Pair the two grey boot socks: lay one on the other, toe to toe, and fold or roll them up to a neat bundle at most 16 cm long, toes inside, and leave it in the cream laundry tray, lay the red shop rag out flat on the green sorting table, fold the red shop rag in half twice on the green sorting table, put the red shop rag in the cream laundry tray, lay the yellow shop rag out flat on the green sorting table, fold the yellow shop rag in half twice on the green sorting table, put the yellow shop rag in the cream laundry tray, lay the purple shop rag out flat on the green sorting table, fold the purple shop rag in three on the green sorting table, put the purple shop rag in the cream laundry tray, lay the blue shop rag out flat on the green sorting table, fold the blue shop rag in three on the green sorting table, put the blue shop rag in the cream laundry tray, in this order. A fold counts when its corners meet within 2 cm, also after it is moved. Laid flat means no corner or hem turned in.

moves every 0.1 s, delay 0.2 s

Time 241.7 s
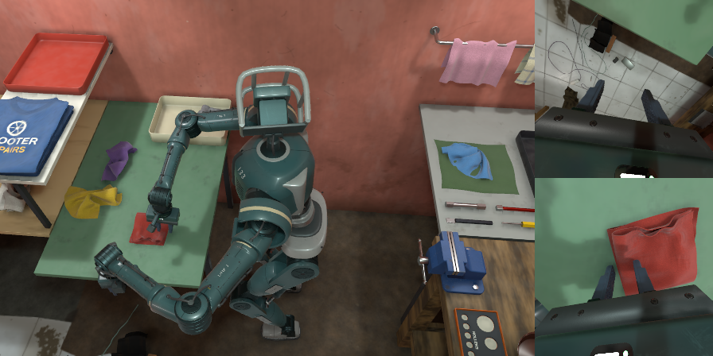C552 R399864478487599501401487509033e425795547 L389832402499600500600501509066e452773361

R492504502500501506500
R492503501501500506493
R491504502501500506500
R493503501500501506494
R493503502500501506500
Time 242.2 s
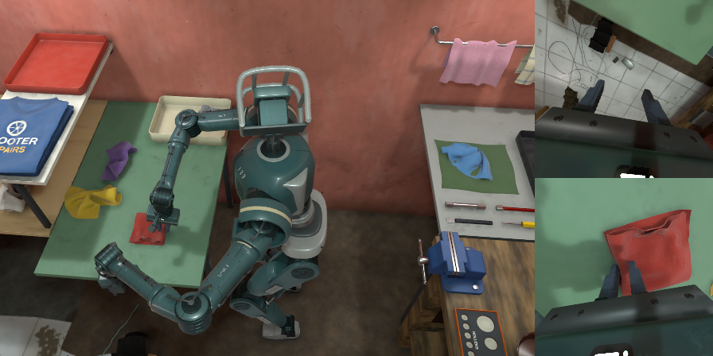C552 R397864478481598501402481509017e425794547 L389832402499600500600501509066e452773361

R494503501501500504496
R493503501
R495502501500501501497
hold
hold
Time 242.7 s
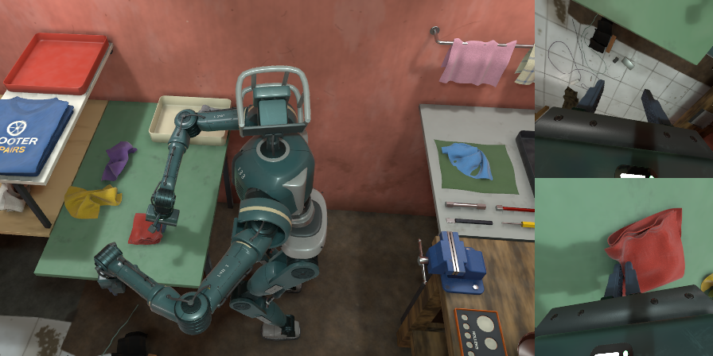C552 R395864478475597502404475508007e425794547 L389833402499600500600500509066e452773361

R499502501
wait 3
R498496501500500499500
R497490501500500498500
R497486500500500498500
R497485500500500498500
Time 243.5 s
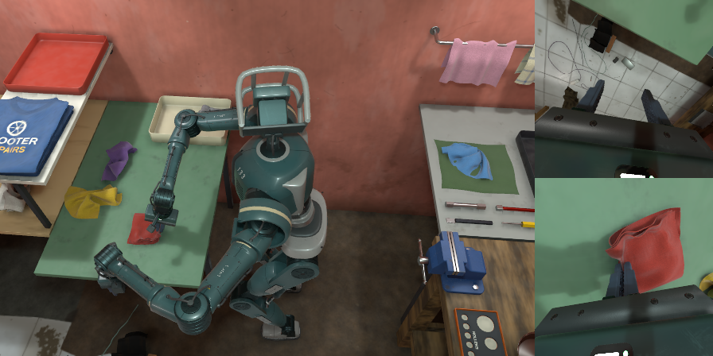C552 R394864478474597502404474509003e425793548 L388833402500600500600500509066e452773361

R497485500500500498500
R497487501500500498500
R498492500500500498500
hold
hold
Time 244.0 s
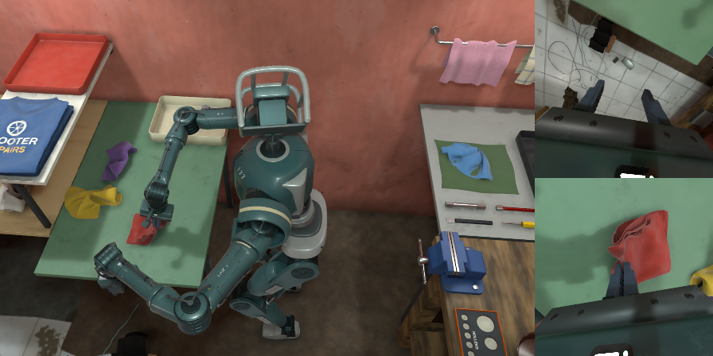C552 R392856478478598502403478509003e424790548 L388833402500600500600500509066e452773361

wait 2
R501501500
R503508500500500501500
R506516500500500502500
R508517500500500502500
R508513499500500502510
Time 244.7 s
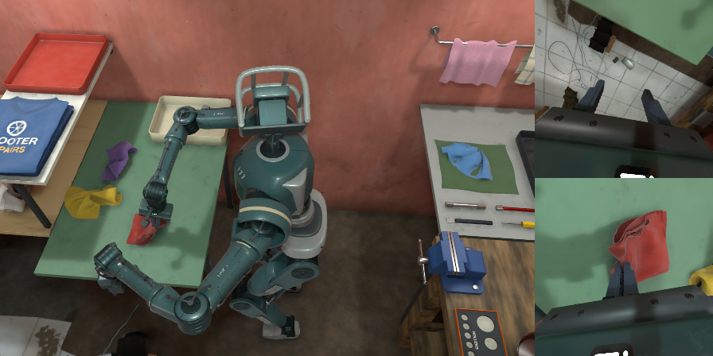C552 R392857478478598502403478509003e424790548 L388833402500600500600500509066e452773361

R507507499500500501506
R507502499500500501513
R506499500e500497502
R506498500500500500520e499494500
R505498500e500497502
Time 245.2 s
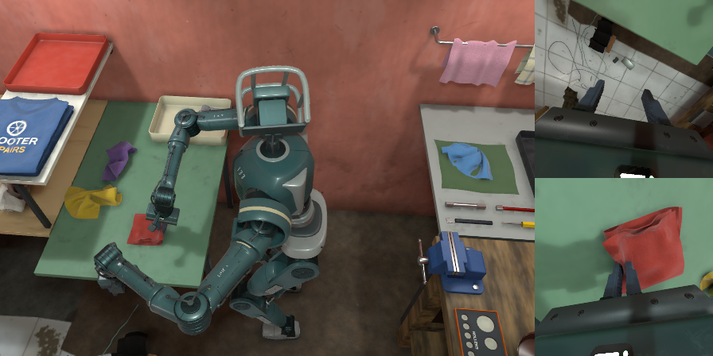C552 R396862478475597502404475509011e425793548 L388833402500600500600500509066e452773361

R505497499500500500515e500499501
R506497500
R506497500500500500510
R506498500500500499500
R508498499
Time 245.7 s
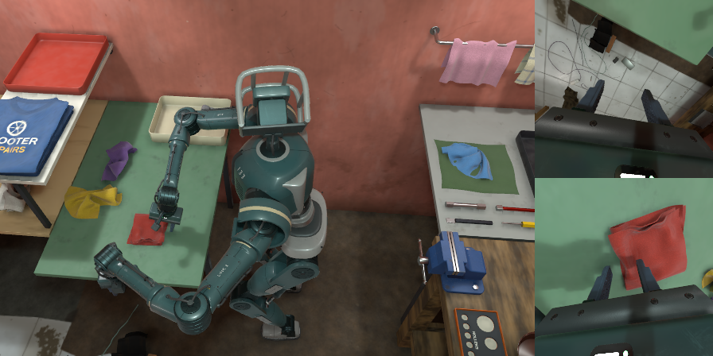C552 R399861478475597502404475509043e425792548 L388833402500600500600500509066e452773361

R511499499500500498500
R513500499500500497500
R514500499500500497500
R513500499500500497500
R510499499500500497500
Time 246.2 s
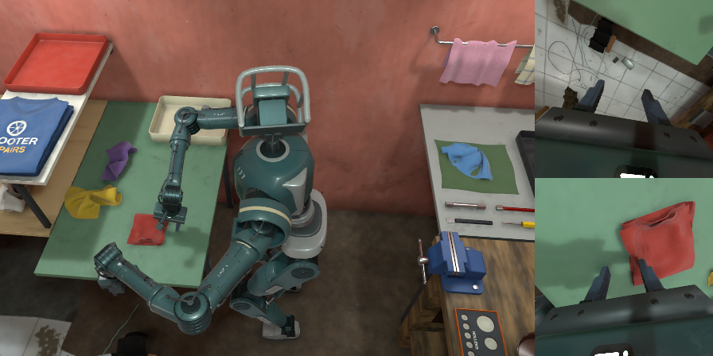C552 R404860477478598502403478509050e425792549 L388833402500600500600500509066e452773361

R506498499499500497503
R501489500499500496500
R498479500500500495506
R494467501500500494500
R493463500500500494500
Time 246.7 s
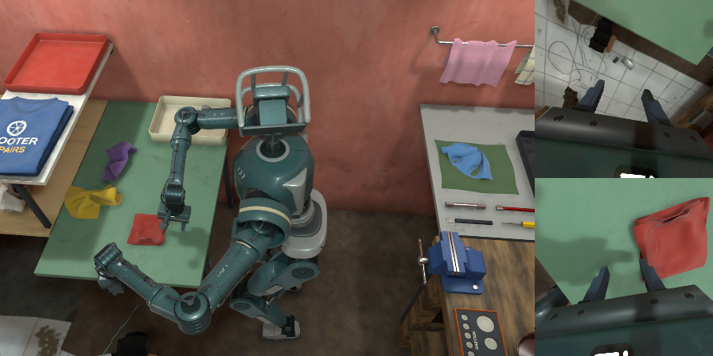C552 R409858477484599501402484509053e425792550 L388833402500600500600500509066e452773361

R495475501
R499491500
hold
hold
R494500497499507500497e499496495
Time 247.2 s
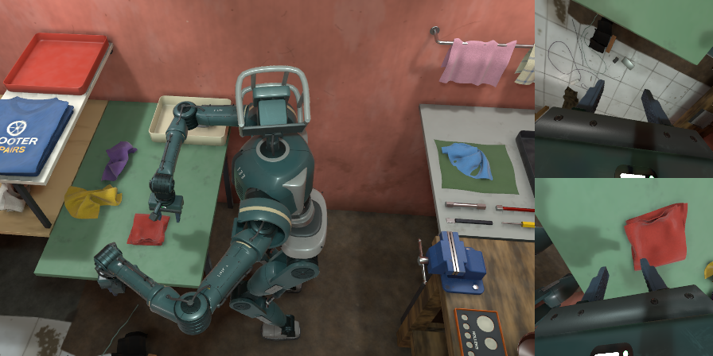C552 R407845477491600501401491509056e424786550 L388833402500600500600500509066e452773361

R488500493499514500496e499499491
R486501492499517499500e499502489
R487502492499518499500e499502488
R487501493499518500500
R487500493499517500496
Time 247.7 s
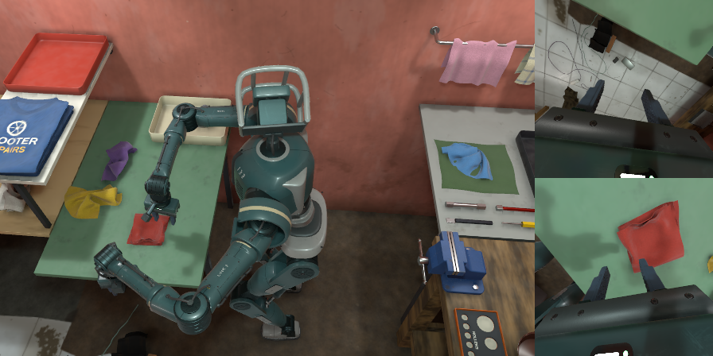C552 R403845475492600501404492526052e424786547 L388833402500600500600500509066e452773361

R487501493499517500500
R488502493499517500500
R489502494499517500500
R490502494499517499496
R490502494499517499500
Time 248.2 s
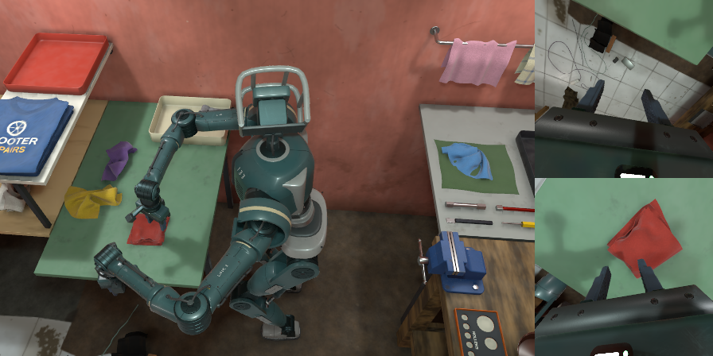C552 R396846471494600502417493555048e424787540 L388833402500600500600500509066e452773361

R490503494499517500500
R491503495499517500500
R492503496499518500496
R492503496499518500500
R493503496499517500500
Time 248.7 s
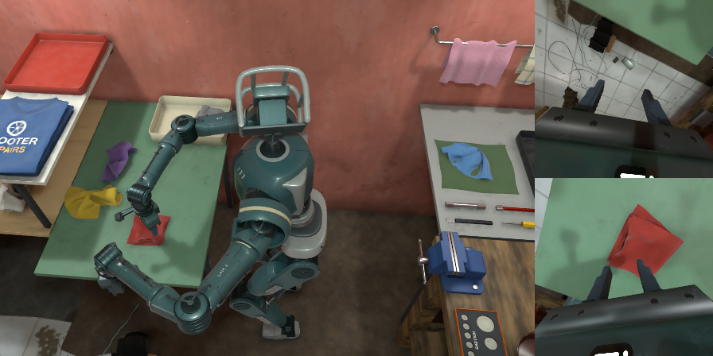C552 R391847468496600502438496579044e424789535 L388833402500600500600500509066e452773361

R494504496499517499500e501500492
R495504497499517499496
R495504497499517500500
R495505498499517500500
R496505498499517500500
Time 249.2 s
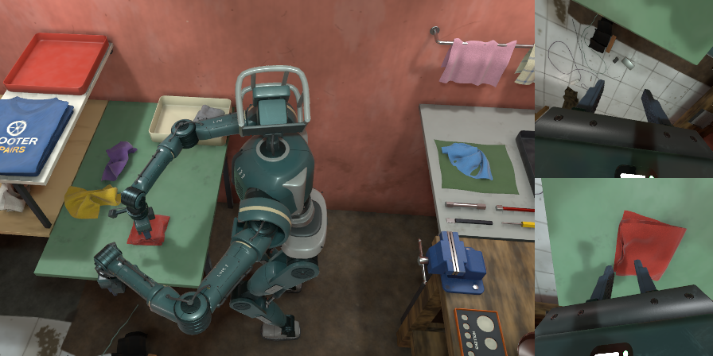C552 R387849466498600502467498594036e425790530 L388833402500600500600500509066e452773361

R497505499499517499496
R498505499499517499500
R498506499499515500500
R499509500500510500500
R499514500
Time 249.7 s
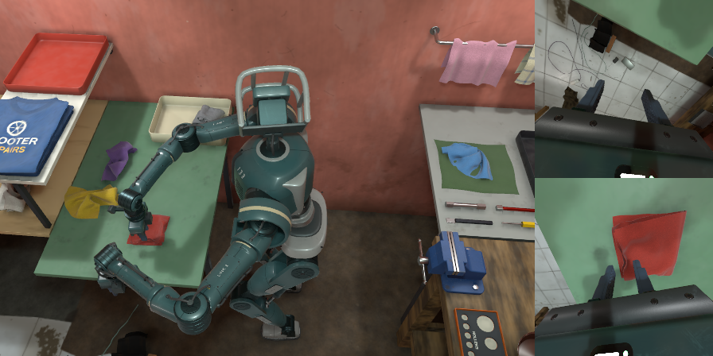C552 R385852465499600501498499600032e425792528 L388833402500600500600500509066e452773361

R499518500500500500500
R499520500
R500517500
R500513500
R500507500
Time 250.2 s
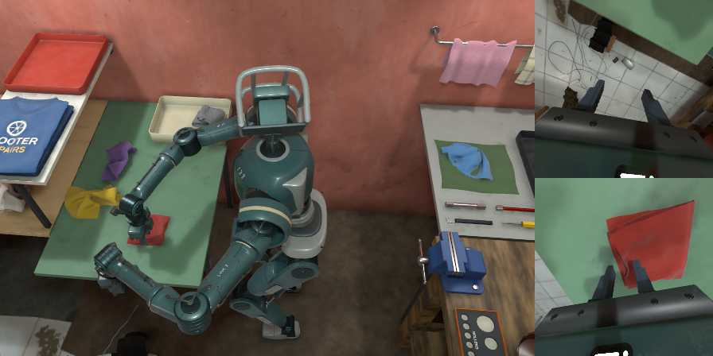C552 R385860465500600501507499600032e426796527 L388833402500600500600500509066e452773361

hold
hold
R500499500500500500494
hold
R500500501e499496502
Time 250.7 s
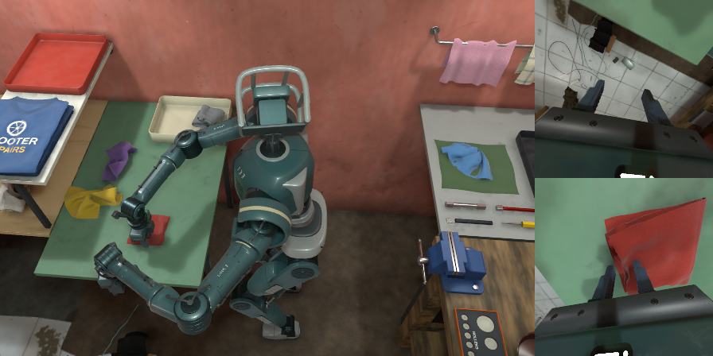C552 R385863465500600501507499600032e427798526 L388833402500600500600500509066e452773361

hold
R500500501500500500495
R500500500
hold
R500500500
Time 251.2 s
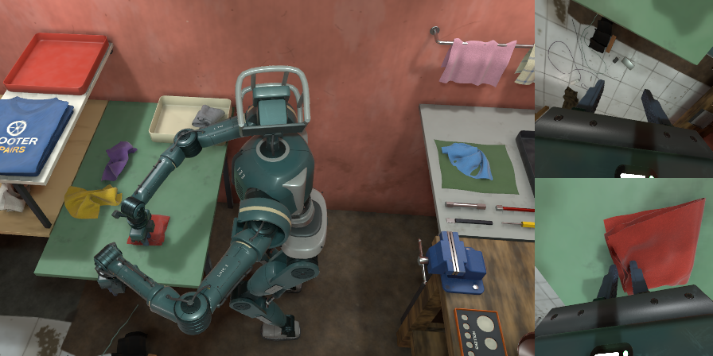C552 R385863466499600501507499600021e427797527 L388833402500600500600500509066e452773361

R500500500500500500495
hold
R500500501500500500494
hold
R500500501
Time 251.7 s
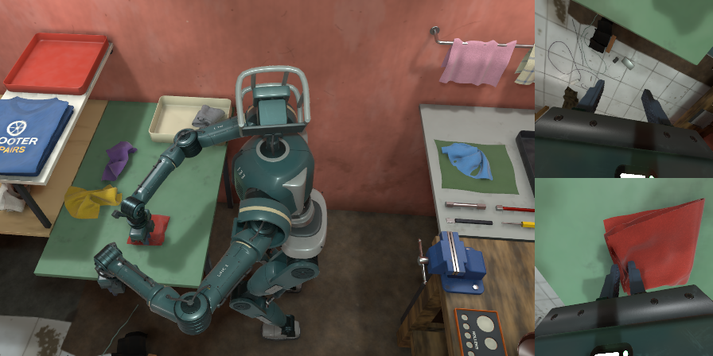C552 R385863466500600501507499600016e427797527 L388833402500600500600500509066e452773361

R500500501500500500497
hold
hold
hold
R500500500500500500495
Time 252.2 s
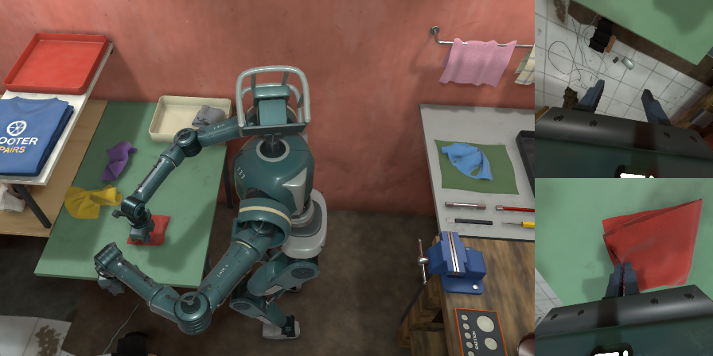C552 R385863466500600501507499600005e426797527 L388833402500600500600500509066e452773361

R500500501
hold
hold
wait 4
R500495502
R499490503500501500500
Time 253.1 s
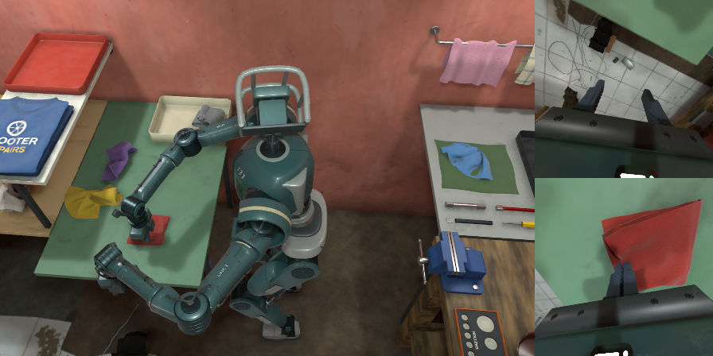C552 R385863466500600501507499600003e426797527 L388833402500600500600500509066e452773361

R497490503
R496493502500502500500
R493496502500502500500
R491498501500502500500
R490500500500502500500
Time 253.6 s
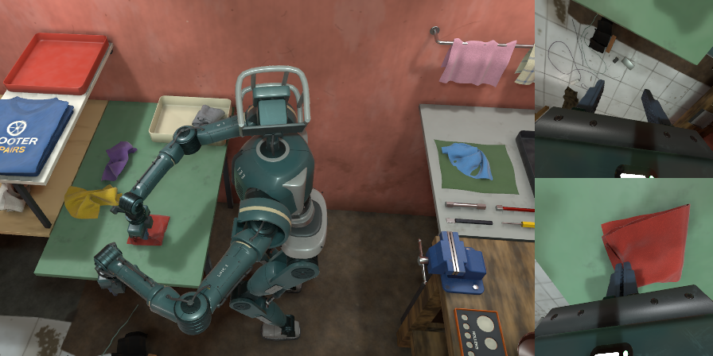C552 R383859468500600500509500600003e426796529 L388833402500600500600500509066e452773361

R491501500500502500500
R495504499
R498507499500501501500
R500508498
R501508497500500500510
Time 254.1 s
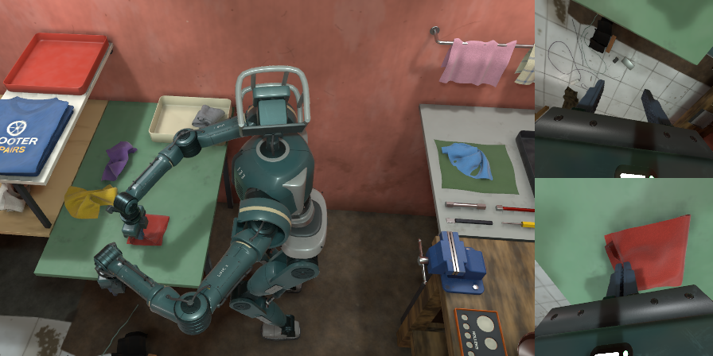C552 R380860468500600500512500599003e426795525 L388833402500600500600500509066e452773361

R500505496500500500506
R500502496500500500508
R500500496
R500500496500500500511
R499500496
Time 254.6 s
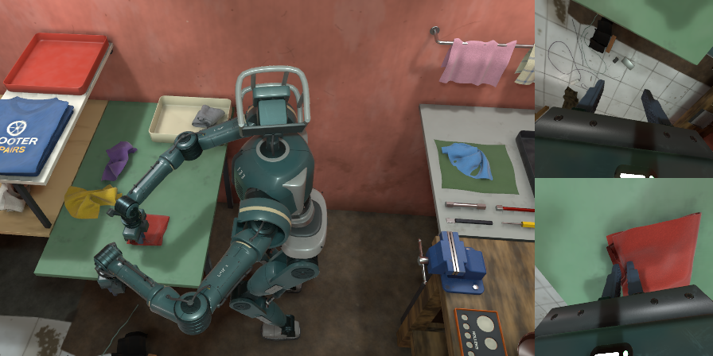C552 R380863466499600500512500599015e427797523 L388833402500600500600500509066e452773361

R499500495500500500507
R500500495
R500500495
R500500493500500501500
R499500491500500502500
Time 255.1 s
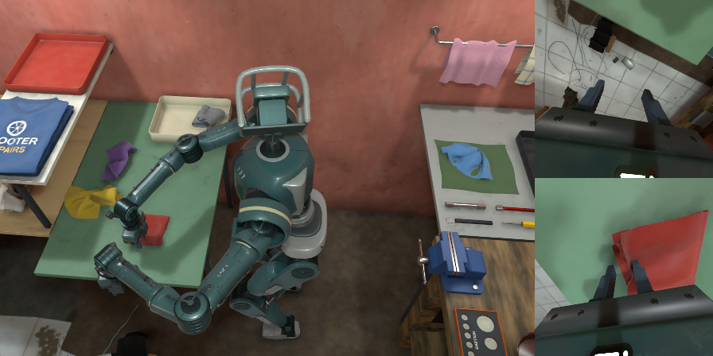C552 R379863464499600501512500599030e428797520 L388833402500600500600500509066e452773361

R499500490500500502500
R499500489500500502500
R499500490500500503500
R499499491500499503503
R501496494501496503500
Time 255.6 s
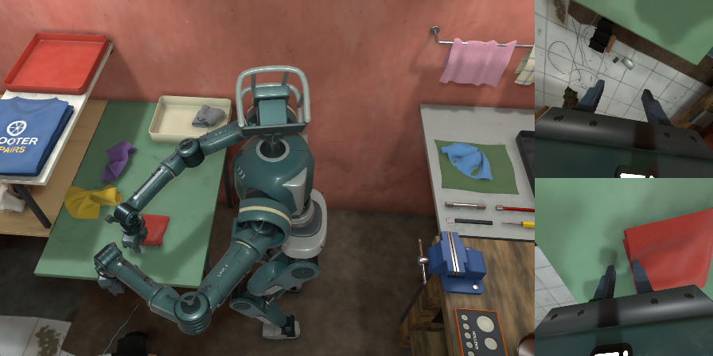C552 R379863459496600500512500599030e430797515 L388833402500600500600500509066e452773361

R503491495501492503503
R506483496501490504500
R509476497502490504504e493485513
R512471498502490504500e493482516
R513471499502491503500e494482514
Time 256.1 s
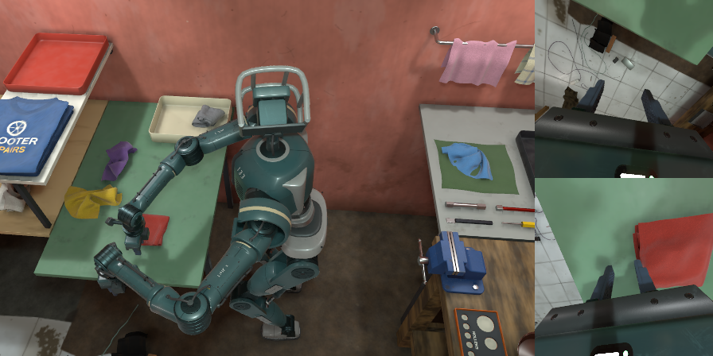C552 R381857455490599501500499600040e429795515 L388833402500600500600500509066e452773361

R508481499501494502500
R503493499
hold
hold
R502501504500493499500
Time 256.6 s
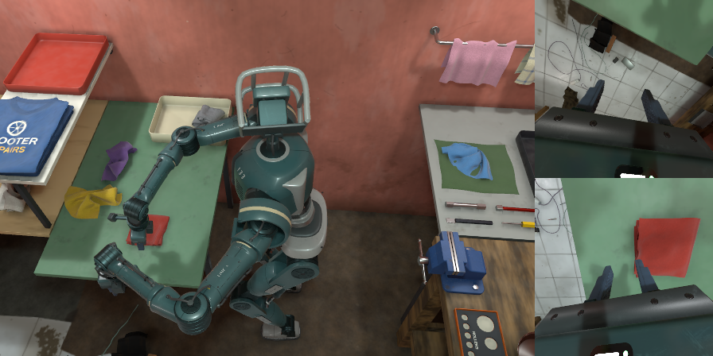C552 R385848455485599502490497599040e426788520 L388833402500600500600500509066e452773361

R505502508501486499503
R505502510502483499500
R505502510502483498500
R505502510502483498500
R506502510501483499500
R506501509501483499500
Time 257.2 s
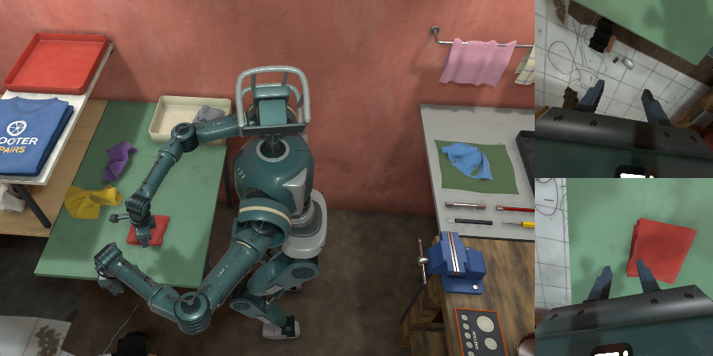C552 R387848458487599501468495594043e425788526 L388833402500600500600500509066e452773361

R505501510502483499503
R505502509502483499500
R505502510502483498500
R506502510502483498500e499497510
R506501510502483499500e499496511
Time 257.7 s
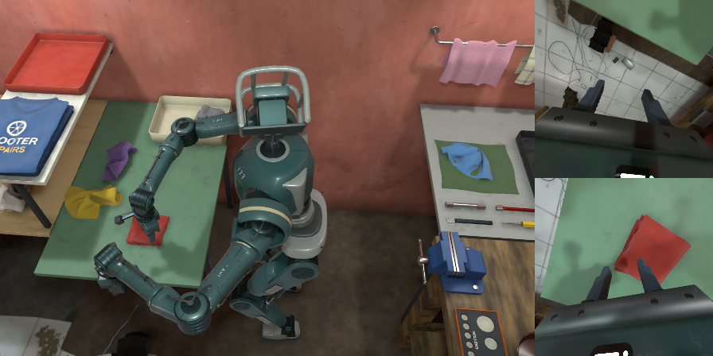C552 R390849463488599499440493579046e424789533 L388833402500600500600500509066e452773361

R505501509502483499500e499496509
R505502509502484499503e500499510
R506502509501484498500
R506502510501483498500
R505502510502483499500
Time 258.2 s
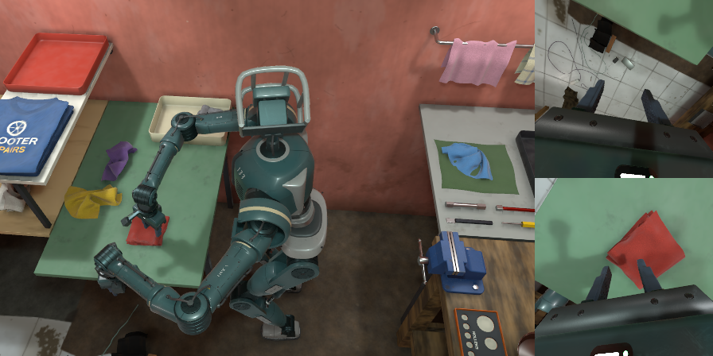C552 R392850469491600500418492556049e424788538 L388833402500600500600500509066e452773361

R505501509502483499500
R506501509502483499500
R506502510502483499503
R505502510502484499500
R505501509501485498500
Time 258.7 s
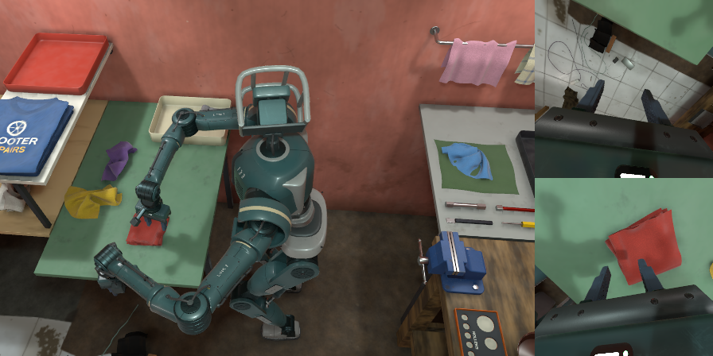C552 R396851474493600500404493528049e424788544 L388833402500600500600500509066e452773361

R503501505501490499500
hold
R500500500
hold
hold
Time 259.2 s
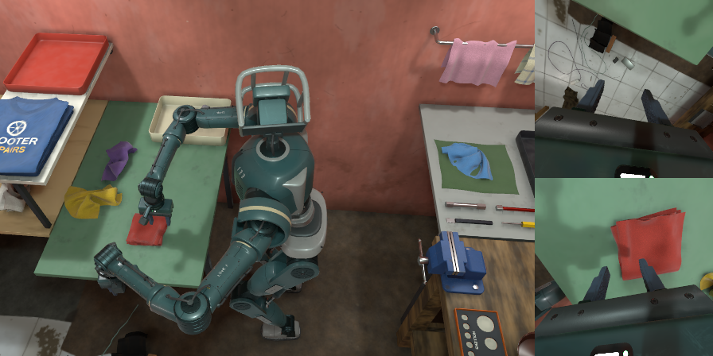C552 R397851477494600501400494507052e424788547 L388833402500600500600500509066e452773361

hold
R499514500
R497528500
R497531500e501513495
R497525500
R497517500
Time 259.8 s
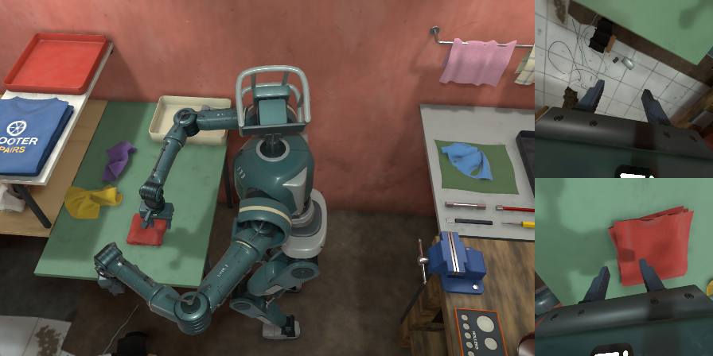C552 R397859477494600501400494507052e424791546 L388833402500600500600500509066e452773361

R497511500500500500494
R497505500
R496504501500500501491
R495503501
R495503501500500501495
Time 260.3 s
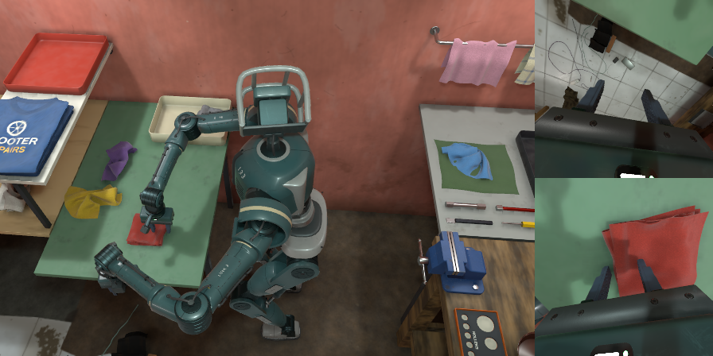C552 R396865477494600501400494506043e425795545 L389832402499600500600501509066e452773361

R495503501
R496503501500501502495
R496503501
R497503501500500501495
R496504501501500501500
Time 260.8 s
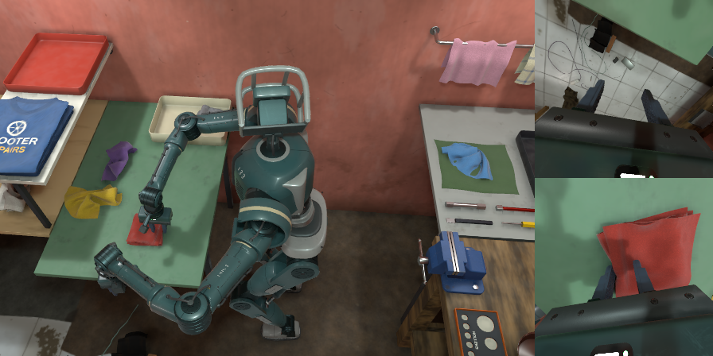C552 R394865477492600500401492507033e425795545 L389833402500600500600500509066e452773361

R496503501501500501495
R496504502500501502500
R497504501500500502495
R497504501501500502500
R497504501501500502495
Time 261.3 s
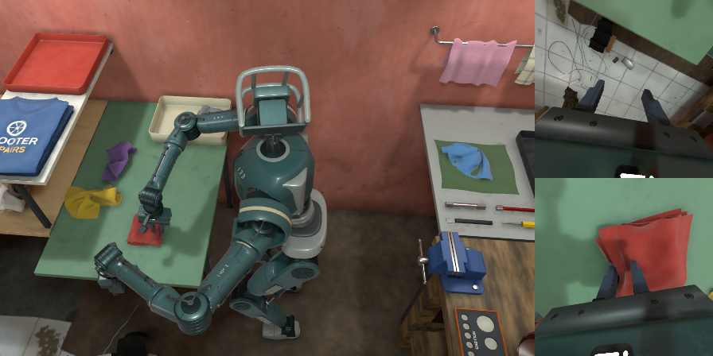C552 R392865477490599500401490507020e425794545 L389833402499600500600500509066e452773361

R496504502
R497504502500500502496
R496504502501501504500
R497504502501501504495
R496504502501500505500
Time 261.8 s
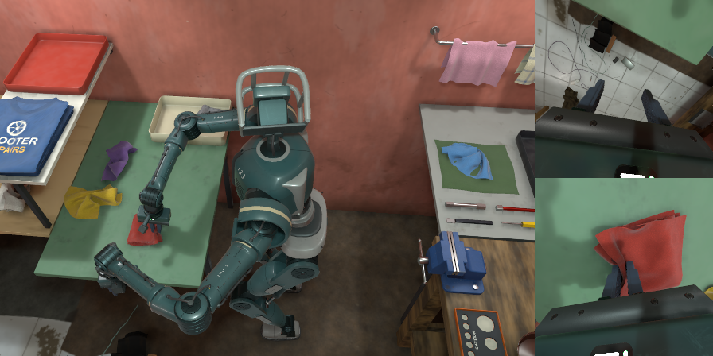C552 R391865477486599500401486506012e425794545 L389833402499600500600500509066e452773361

R496504502501500505500
hold
hold
hold
hold
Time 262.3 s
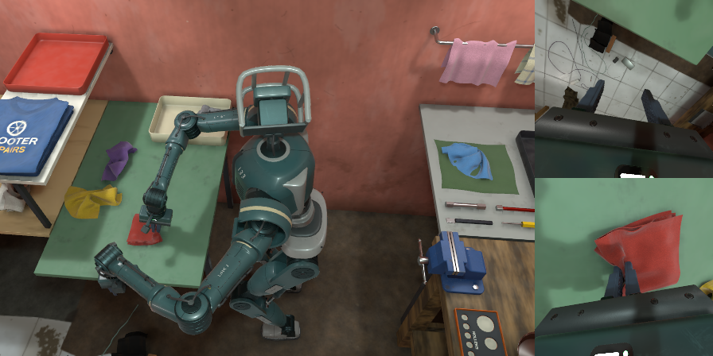C552 R391864477480598501402480506007e425794545 L389832402499600500600501509066e452773361

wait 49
R495495502
R494486502500501499500
R495479501500500498500
R495477501500500497500
R491477500500500496500e498486496
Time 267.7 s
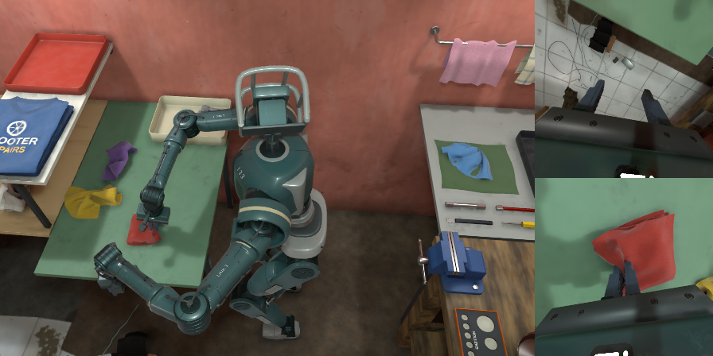C552 R389861478481598501402481507006e424792546 L388833402500600500600500509066e452773361

R487477500500500494500
R485475501500500493500
R486475502499500493500
R488472504499501494500
R491470507500502495500
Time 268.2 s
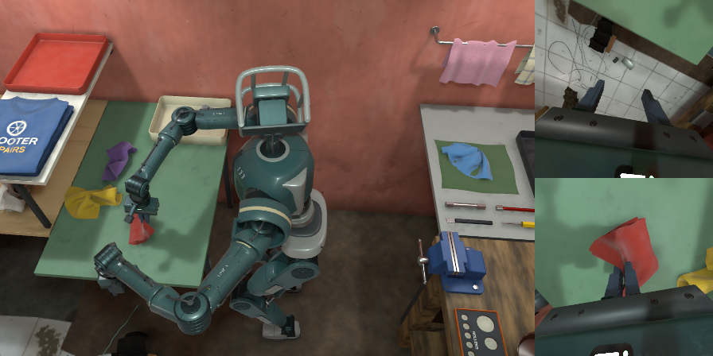C552 R383848478491600501401491507006e424786543 L388833402500600500600500509066e452773361

R494469511500502496500
R497472516500503497500
R499476521500504498500
R501482523500505499500e502489520
R503485526500506500500e504489526
